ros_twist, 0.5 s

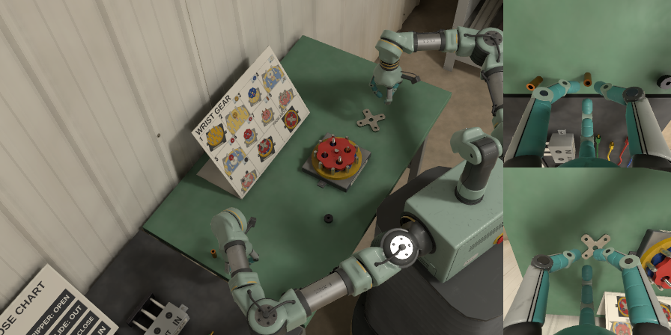R 530 -199 125, 0 0 -100, 4 100 0, 22, tips 0 -19 147, 17 9 147, -16 9 146. L 353 514 60, 0 0 -100, -62 -78 0, 26, tips 0 21 146, 18 -11 147, -18 -10 146. Base. Camera -390 770 1676, 51 -24 -82, -56 -82 -11

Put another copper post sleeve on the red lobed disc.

right_twist: {linear: {x: 0.000, y: 0.000, z: 0.000}, angular: {x: 0.00, y: 0.00, z: 0.00}}
right_gripper: {position: 0.022}
right_thumb: {thumb_x: 0.000, thumb_y: 0.000, thumb_z: 0.000}
right_index: {index_x: 0.000, index_y: 0.000, index_z: 0.000}
right_middle: {middle_x: 0.000, middle_y: 0.000, middle_z: 0.000}
left_twist: {linear: {x: 0.002, y: -0.011, z: -0.043}, angular: {x: 0.00, y: 0.00, z: 0.00}}
left_gripper: {position: 0.017}
left_thumb: {thumb_x: 0.000, thumb_y: -0.008, thumb_z: 0.000}
left_index: {index_x: -0.008, index_y: 0.005, index_z: 0.000}
left_middle: {middle_x: 0.008, middle_y: 0.004, middle_z: -0.001}
cmd_vel: {linear: {x: 0.000, y: 0.000}, angular: {z: 0.000}}
